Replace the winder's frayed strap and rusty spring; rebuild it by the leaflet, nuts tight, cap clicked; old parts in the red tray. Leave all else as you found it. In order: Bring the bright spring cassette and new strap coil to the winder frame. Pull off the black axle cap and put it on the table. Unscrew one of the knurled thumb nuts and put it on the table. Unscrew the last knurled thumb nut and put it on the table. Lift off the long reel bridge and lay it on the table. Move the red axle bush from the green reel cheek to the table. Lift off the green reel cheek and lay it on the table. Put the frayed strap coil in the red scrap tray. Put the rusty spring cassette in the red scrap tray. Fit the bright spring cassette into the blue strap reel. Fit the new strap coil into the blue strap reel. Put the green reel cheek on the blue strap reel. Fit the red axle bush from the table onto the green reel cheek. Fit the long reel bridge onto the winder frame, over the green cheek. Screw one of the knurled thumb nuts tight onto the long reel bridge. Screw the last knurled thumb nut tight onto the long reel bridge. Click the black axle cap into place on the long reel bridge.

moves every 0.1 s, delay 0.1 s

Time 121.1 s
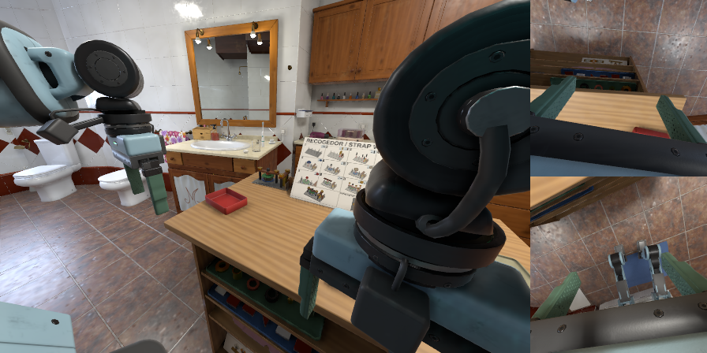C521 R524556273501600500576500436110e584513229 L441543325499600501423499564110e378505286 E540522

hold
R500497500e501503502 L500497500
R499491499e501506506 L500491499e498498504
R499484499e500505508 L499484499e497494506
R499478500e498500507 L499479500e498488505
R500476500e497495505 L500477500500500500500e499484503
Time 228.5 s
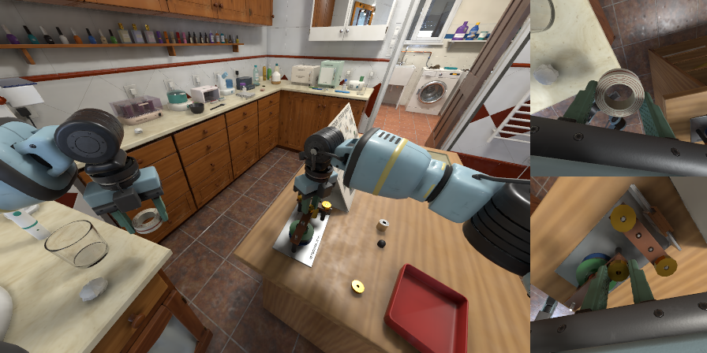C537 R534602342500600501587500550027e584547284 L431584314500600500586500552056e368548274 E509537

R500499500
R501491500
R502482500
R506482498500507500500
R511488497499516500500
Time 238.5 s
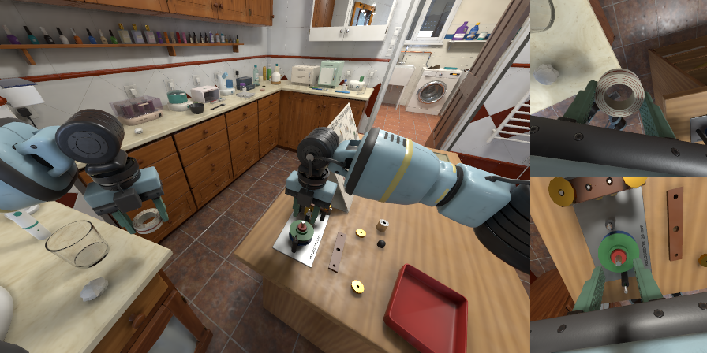C537 R527599331501600500587500451040e587546283 L431584314500600500586500552056e368549274 E509537

R500523500
R500519500
R500513500e501503499
R500506500
hold
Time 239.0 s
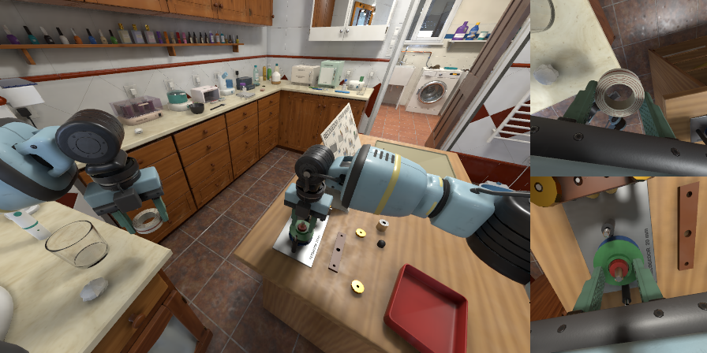C537 R527609331501600500587500451040e586551283 L431584314500600500586500552056e368549274 E509537

hold
R500500500500500500478
hold
hold
hold
hold
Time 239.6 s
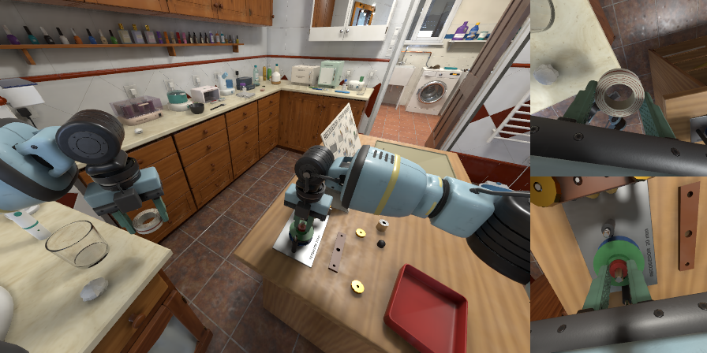C537 R527609331501600500587500451023e586551283 L431584314500600500586500552056e368549274 E509537

hold
R500500500500500500490
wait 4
R500490500
R500478499
R501471498
R502471495
R505481486
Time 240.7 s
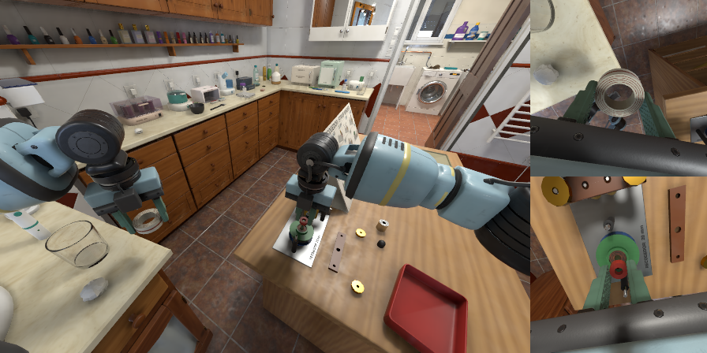C537 R528599330501600500587500451023e587547283 L431584314500600500586500552056e368549274 E509537

R508495477
R512507468
R514516461
R514524459
R514528461
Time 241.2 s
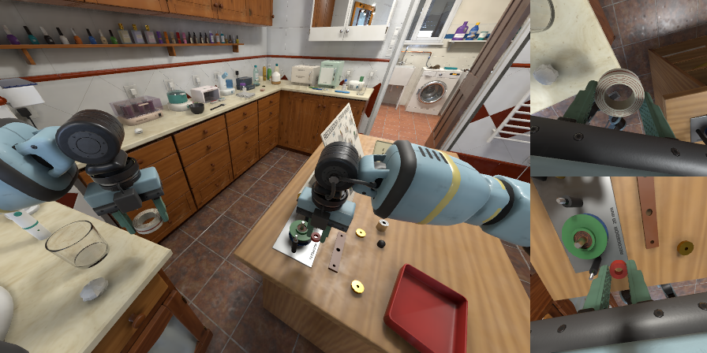C537 R533601314500600501587500451023e598547278 L431584314500600500586500552056e368549274 E509537

R513530463
R512530466
R509528474e514511489
R506525484
R502518493
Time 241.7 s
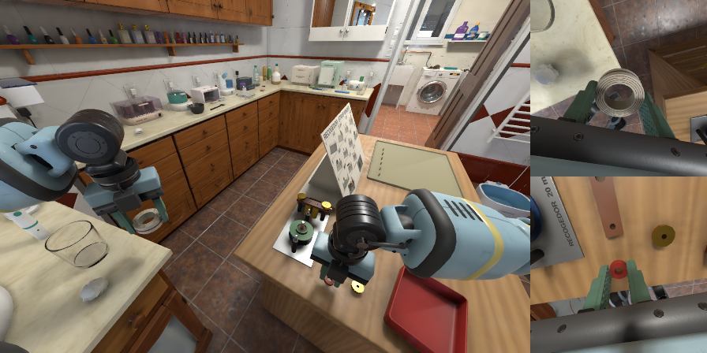C537 R539616296500600501587500451023e610554270 L430584314500600500586500552056e368548274 E509537

R500512498
R500506500
hold
hold
R500501500500500500513
R500500500
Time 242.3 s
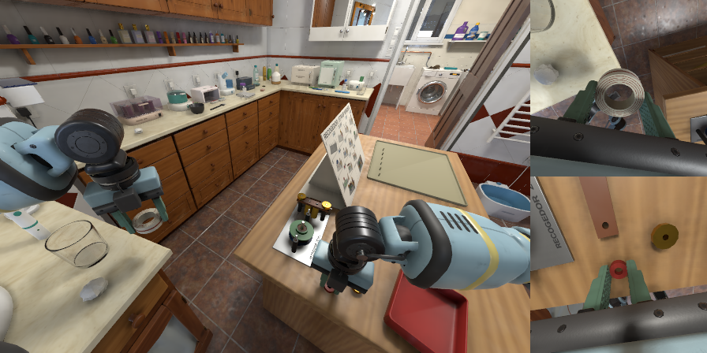C537 R539620295500600500587500451023e610557269 L431584314500600500586500552056e368549274 E509537

hold
R500497501
R500487503
R498476506500500500516
R494467516
